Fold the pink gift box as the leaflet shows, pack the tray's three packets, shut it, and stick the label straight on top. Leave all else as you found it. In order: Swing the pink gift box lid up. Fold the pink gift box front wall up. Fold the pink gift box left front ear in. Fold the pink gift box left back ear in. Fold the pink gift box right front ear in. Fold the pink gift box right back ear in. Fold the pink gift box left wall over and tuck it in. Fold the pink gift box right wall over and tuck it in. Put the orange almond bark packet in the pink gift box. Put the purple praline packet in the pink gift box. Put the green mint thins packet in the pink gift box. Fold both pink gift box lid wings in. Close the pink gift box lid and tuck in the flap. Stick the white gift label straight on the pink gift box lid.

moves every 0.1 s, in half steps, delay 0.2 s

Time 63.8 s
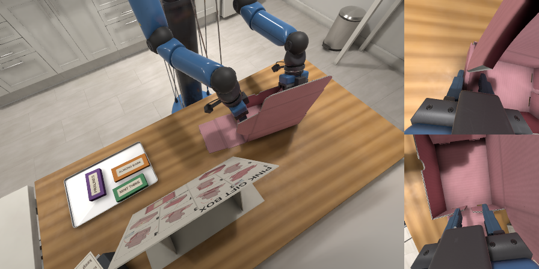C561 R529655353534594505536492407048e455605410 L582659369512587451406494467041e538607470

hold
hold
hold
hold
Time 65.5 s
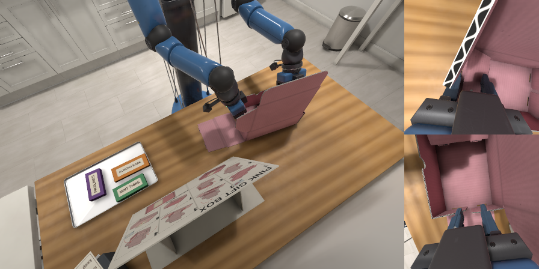C561 R528655355535594504536491407040e454604410 L580658371513586451406495466045e537607471

hold
L501504494502500499500
L501508492503500497500
L502512490503500497500
L502514490503502497500
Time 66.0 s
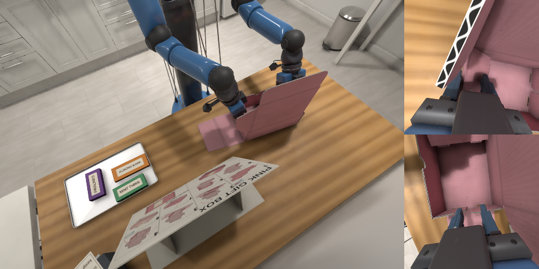C561 R528656355535594504536491407040e454604410 L580658371514586451406496466045e537607471

L504518489502502496500
L504522489
L503524487503500500500
L503518487
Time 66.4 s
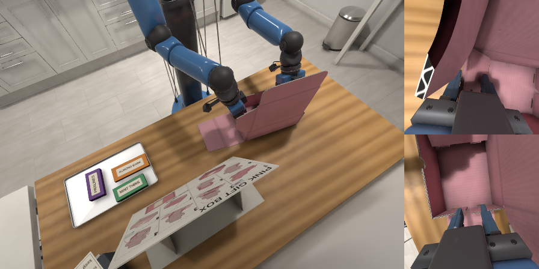C561 R528656355535594504536491407040e454604410 L580659370517586452406500467046e538607470

L503514487500500500500
L503514487
L503514487
L503516487
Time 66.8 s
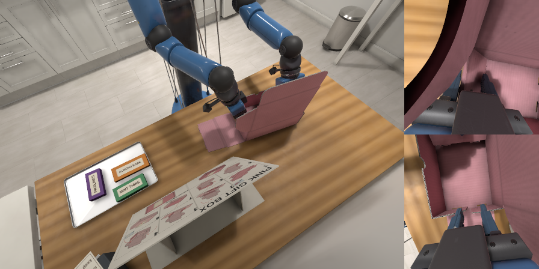C561 R528656354535594504536491407040e454604410 L581662369517587453406500467046e538606468

L501516489
L501516489
L501516489
L501516489
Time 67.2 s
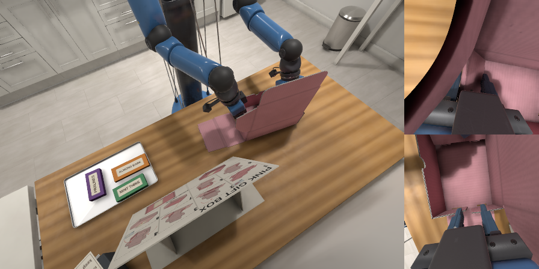C561 R528656354535594504536491407040e454604410 L581664368517587453406500467046e539606467

L501516489
hold
hold
hold
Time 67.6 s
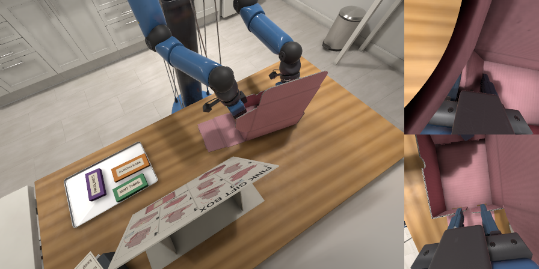C561 R528656354535594504536491407040e454604410 L581666367517587453406500467046e539606466

L506508495500500500490
L512508495500500500490
L516506497500500500490
L517502499
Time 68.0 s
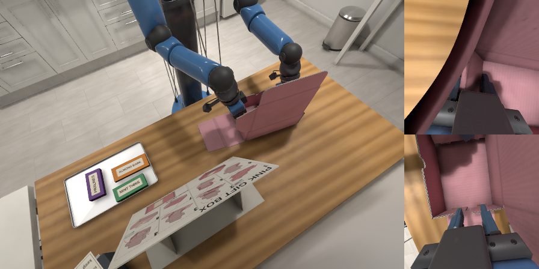C561 R528656354535594504536491407040e454604410 L582667367516587453405500467045e539606466

L518502500500500500478
L516504500
L510504499
L506502498
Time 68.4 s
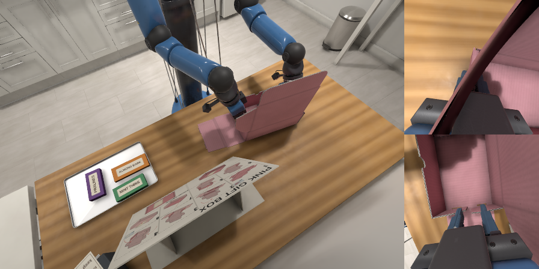C561 R528656354535594504536491407040e454604410 L585667367516586452405500468021e540606465

hold
L503502497502498499479
hold
hold
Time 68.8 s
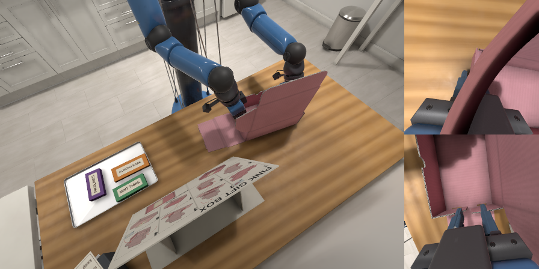C561 R528656354535594504536491407040e454604410 L585667367516586452405500467016e540606465

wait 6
L503502497
hold
hold
L503510497501500502509
L503516497
L503520497
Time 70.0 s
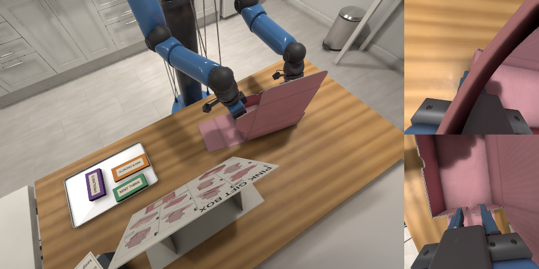C561 R528656354535594504536491407040e454604410 L586667368517586453406500467013e540606465

L503526497
L503530497
R500522500503500503500 L503526497502500499509
L503526497
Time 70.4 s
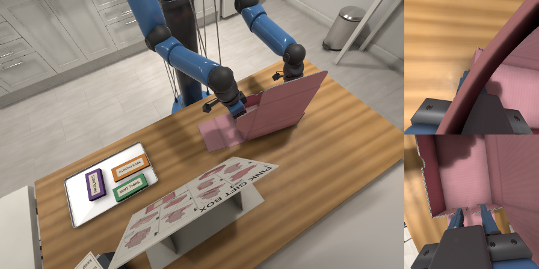C561 R528656354535594504536491407040e454604410 L586669368517587453406500467014e541606465

L503526497500500500500
L503530497
L505532496
hold
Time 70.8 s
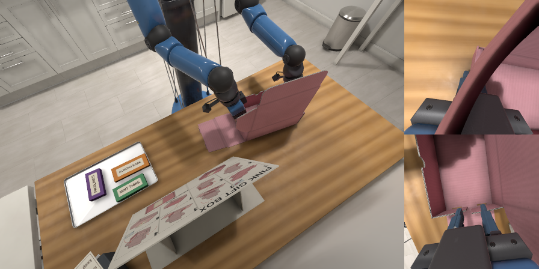C561 R528656354535594504536491407040e454604410 L586670368517587454406501467014e541606464

hold
hold
R485502494504508505500 L507524496496500498490
R470484489504520505488 L507520496
R456482485505540503500 L507518496
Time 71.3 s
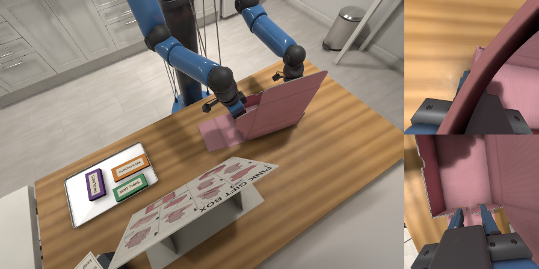C561 R528656354535594504536490407040e454604410 L586670368516588455406501467014e541605464

R445492481505558503475
R441500479505566506500
R441502479505568506488
R441504476504566505500
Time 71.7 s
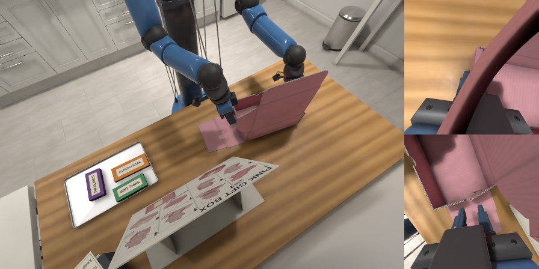C561 R518653351533594497507494400021e449606414 L586670368516588454406500467013e541606464

R441510476504566505492 L506518498496500498500
R445518478504568502500
R448526478502568499500
R453538474499568498500
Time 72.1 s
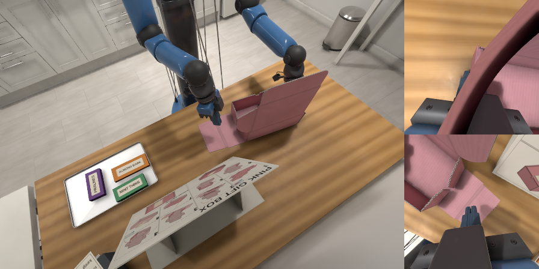C561 R504653347525596485457497410000e444607420 L586670368516588454406500467013e541606464

R457548473497566497500
R461552475496564495500
R466546478496556495500
R483528486497532497500
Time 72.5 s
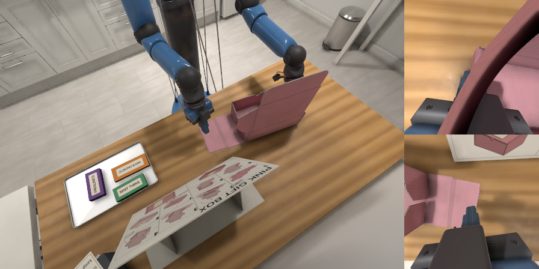C561 R492661342517595474418499443000e440607424 L586670368516588454406500467013e541606464

hold
R504502499498502501500
hold
hold
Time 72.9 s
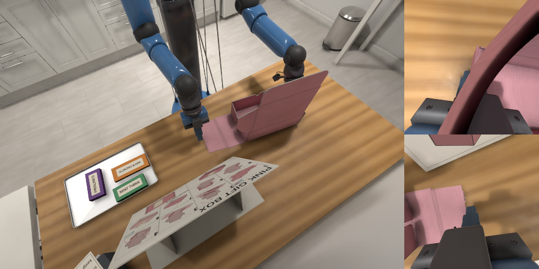C561 R487667339512594468406500467000e440607426 L586670368516588454406500467013e541606464

hold
hold
hold
R503502500
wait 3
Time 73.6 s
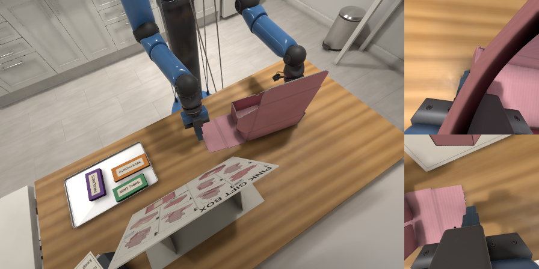C561 R488667339511594468406500467000e440607426 L586670368516588455406500467013e541606464

R505512496
R506524495
R506528495
R505526496500498500500
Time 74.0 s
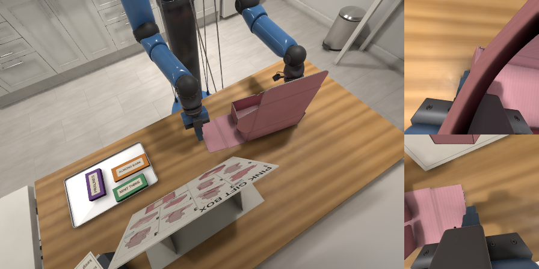C561 R488669339511594468406500467000e440607426 L586670368516588455406500467013e541606464

R509516498
R514510501
R518510503
R520510502
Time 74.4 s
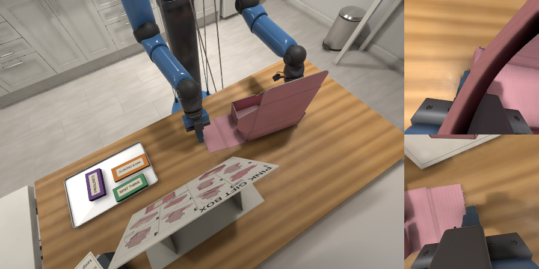C561 R488672339511594467406499466000e440607425 L586670368516588455406500467013e541605464

R520508502
R517506502
R514504498
R513500500
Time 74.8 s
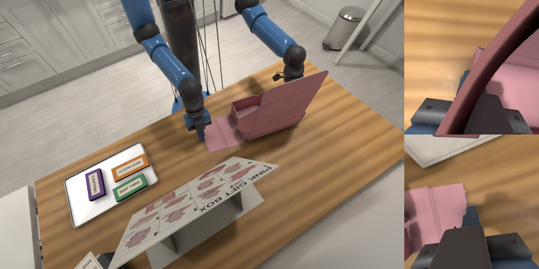C561 R489672340510594467406499466000e440607425 L586670368517588455406501467013e541606464

R513490500
R513478500
R514472501
R518470503
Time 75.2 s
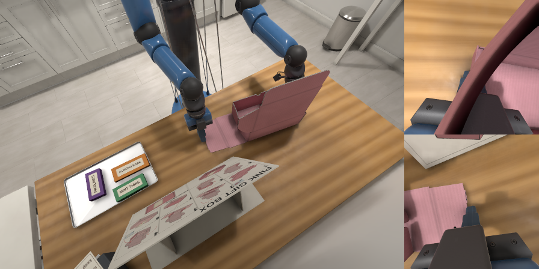C561 R490671340510594467406499466000e441607425 L587670368517588455406501467013e541606464

R519470505
R522470505
R525472505
R524476504
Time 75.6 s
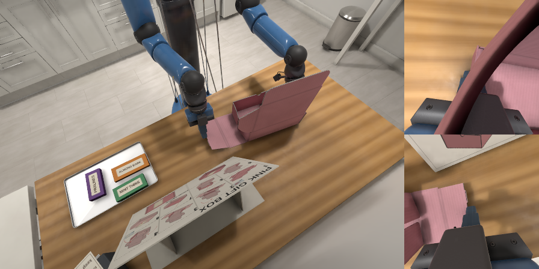C561 R492664340510594467406499466000e441607425 L587670368517588455406501467013e541606464

R503496497
R478518489
R474534488502500499500
R481542490
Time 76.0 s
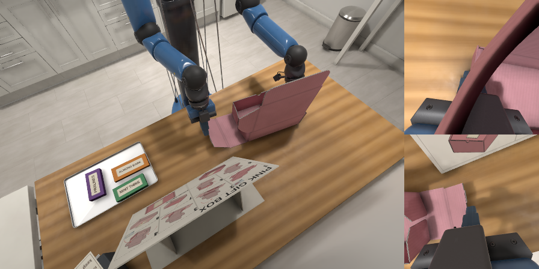C561 R493661341511594468406499466000e441607424 L587670368517588455406501467013e541606464

R486546493
R492542496
R497526497
hold
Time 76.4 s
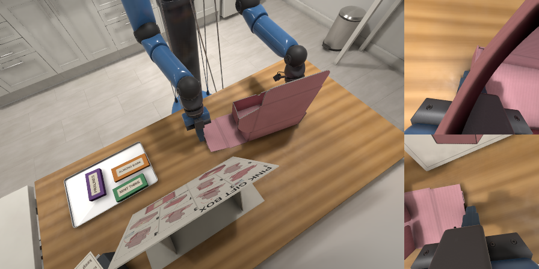C561 R489670339511594468406500466000e440607425 L587670368517588455406501467013e541606464

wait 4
R500500497
hold
hold
R502502499
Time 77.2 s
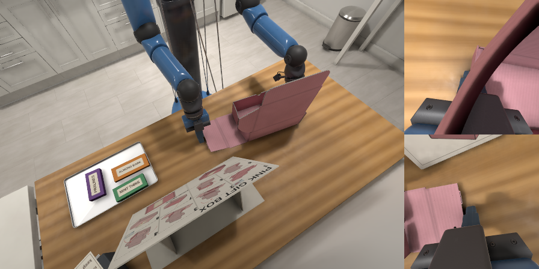C561 R488672339511594468406500466000e440607425 L587670368517588455406501467013e541606464

hold
R510502499502500499500
R523502502502500496500
R527494504504498489500
R521480503506496482500
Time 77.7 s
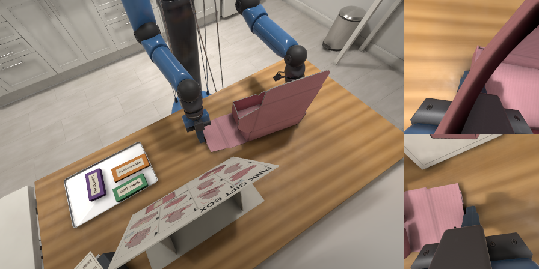C561 R489672339512594469406501466000e440607425 L587670368517588455406501467013e541606464

R521466503508496478500
R524456504509496480500
R528450505507496484510
R533448509504496486507
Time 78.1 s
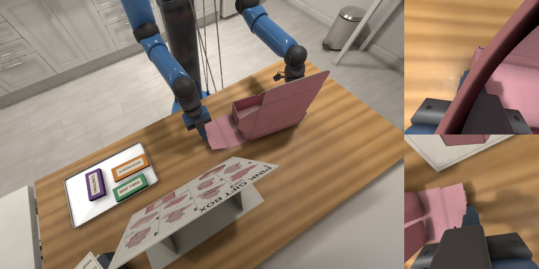C561 R493666340525593473407515465000e440607425 L587670368517588455406501467013e541606464

R537446511502496490519
R543446511502498499500
R546450511498500507533
R547456513495502512500
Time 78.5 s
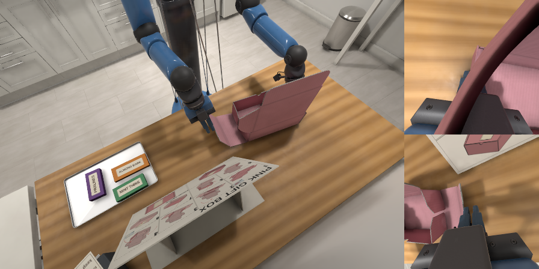C561 R499654342533591476410523463004e440607425 L587670368517588455406501467013e541606464

R550464516496504517539
R554472518494504518500
R557480518491504518523
R559488518489502515500
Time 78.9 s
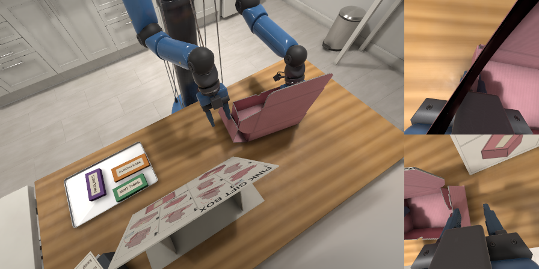C561 R510645346523593472407512465060e444607421 L587670368517588455406501467013e541606464

R559498518489502509500
R557514518493502504500
R551526517494500499500
R546532514493498498500
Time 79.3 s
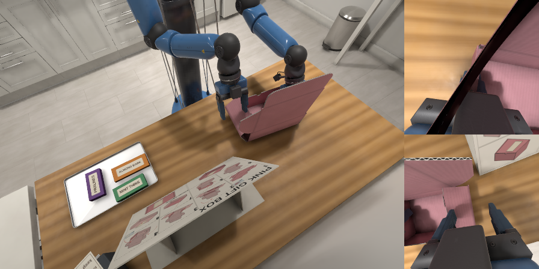C561 R522643350513592464406500467075e451606418 L587670368517588455406501467013e541606464

R536538512492498496500
R525544508492500496500
R511536504493500498500
R506518501
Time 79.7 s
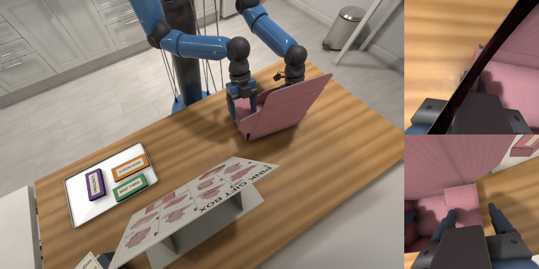C561 R531650354515590458406500467075e454606418 L587670368517588455406501467013e541606464

R502506499
hold
hold
hold
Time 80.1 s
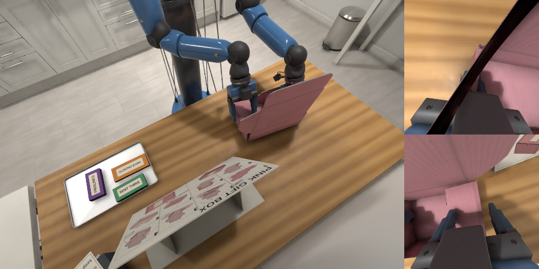C561 R532653354516588456406500467076e453606419 L587670368517588455406501467013e541606464

hold
R506514495497500500500
R509524490493500498470
R508518491
hold
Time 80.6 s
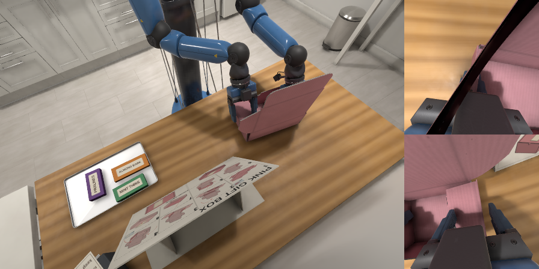C561 R532655354516588455406500466075e453606419 L587670368517588455406501467013e541606464

hold
hold
hold
hold
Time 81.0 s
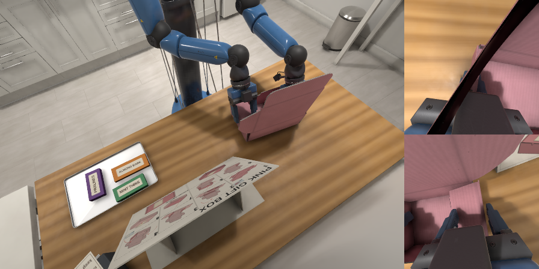C561 R533656353517587453406501466058e453606419 L587670368517588455406501467013e541606464

hold
hold
R507504499
R514506501
hold
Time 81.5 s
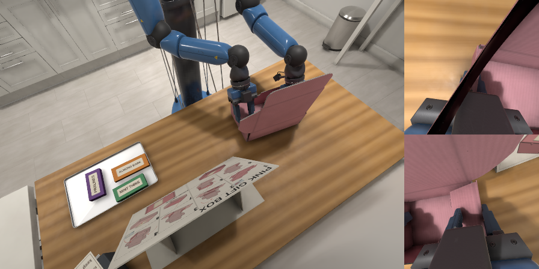C561 R533656353517587453406500467046e453606419 L587670368517588455406501467013e541606464

hold
hold
R502506496
R503510495
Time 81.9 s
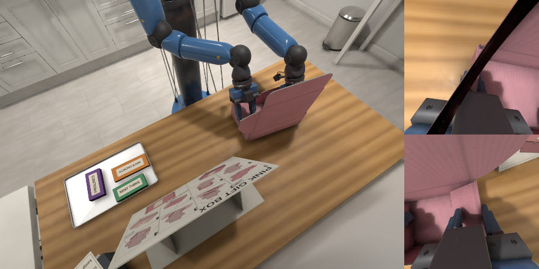C561 R534656354517587453406500467046e454606418 L587670368517588455406501467013e541606464

R503514495
R503514495
R502514493
R502514493
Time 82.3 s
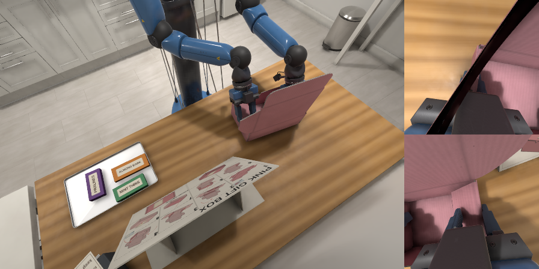C561 R534658353517587453406500466046e455605418 L587670368517588455406501467013e541606464

R504518492
R502522490
R503526487
R504532486
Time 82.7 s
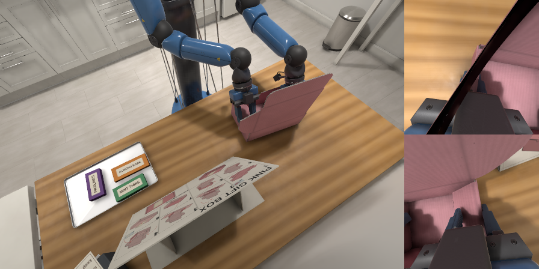C561 R535658353516587453406500467046e455605418 L587670368517588455406501467013e541605463

R502504496 L503504495500500500500
hold
R503506495
hold
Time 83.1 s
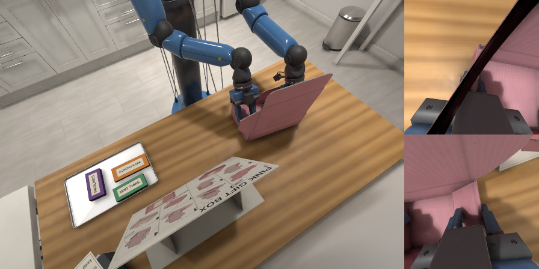C561 R534658353515587453406499467046e455605418 L587670368516588455406501467013e541605463

hold
hold
R497506503 L500504500500500500500
hold
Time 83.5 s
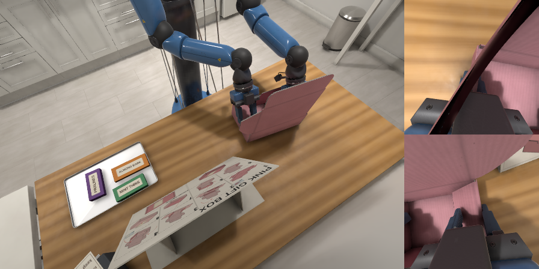C561 R535658352517587453406500466046e455605418 L587670367516588455406501467013e542605463

hold
R498508504
hold
hold
hold
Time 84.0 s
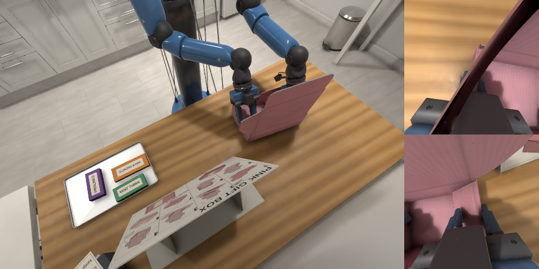C561 R535658352517587453406500466046e455605418 L587670367516588455406500467013e542605463

R498506504
R498502504
R500498503
R500494503500502500500
R501492502
R501494502
hold
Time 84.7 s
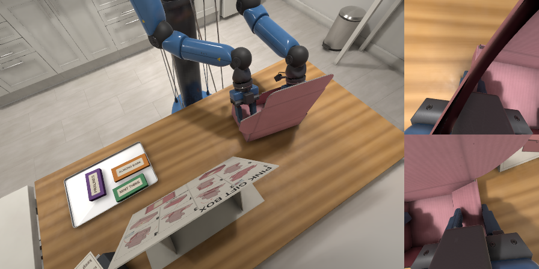C561 R535658353516587453406500467046e455605418 L587670367516588455406500467013e542605463

hold
hold
hold
hold
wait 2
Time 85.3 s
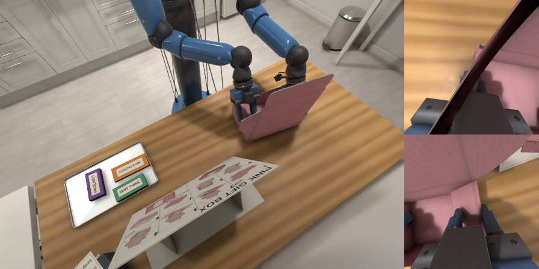C561 R535657353516587453406500467046e455605418 L587670367516588455406500467013e542605463

hold
R500504500
R502508499
R500512497
R502514496
R502514496
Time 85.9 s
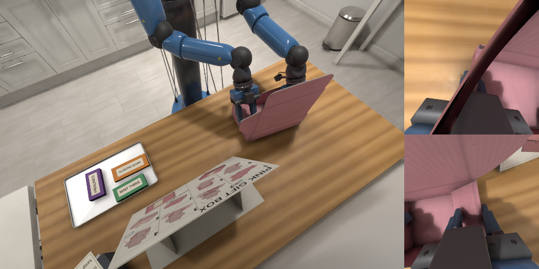C561 R535658353516587453406500467046e455605418 L587670367516588455406500467013e542605463

R501518494 L499504498
R502522493
R502526490
R502530490
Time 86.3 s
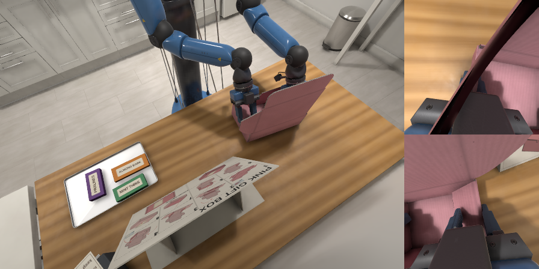C561 R535658353516587452405500467046e455605418 L587670367516588455406501467013e542605463

R502502496500500500500 L502504496500500500500
hold
hold
hold
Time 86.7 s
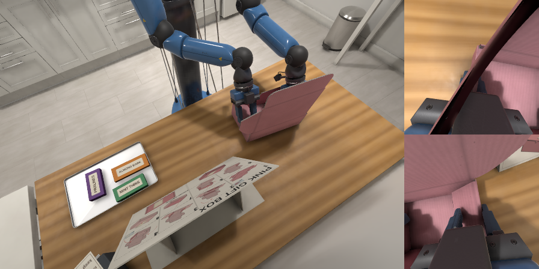C561 R535658353515587452405498468046e456605418 L587670367516588456406501466013e542605463

hold
hold
R500504500
hold
